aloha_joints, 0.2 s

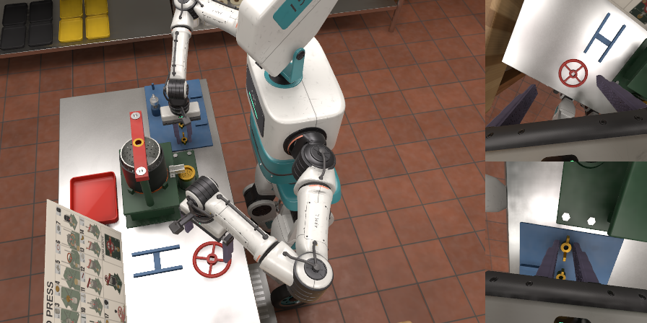R joints 90 52 -118 124 74 -67 -15, 345 -213 14, 0 0 -100, 100 0 0, 29. L joints 104 74 -93 128 100 -96 -87, 340 300 205, 0 0 -100, 62 -79 0, 128. Torso joints 388. Base. Camera 387 879 1409, -13 -56 -82, -98 22 1
[1.812, 1.286, -1.615, 2.239, 1.742, -1.678, -1.517, 1.00, 1.566, 0.904, -2.051, 2.157, 1.285, -1.174, -0.257, 0.23, 0.388, 0.000, 0.000, 0.000]

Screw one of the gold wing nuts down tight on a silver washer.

[1.812, 1.285, -1.615, 2.239, 1.742, -1.678, -1.517, 1.00, 1.566, 0.904, -2.051, 2.157, 1.286, -1.174, -0.257, 0.10, 0.388, 0.000, 0.000, 0.000]
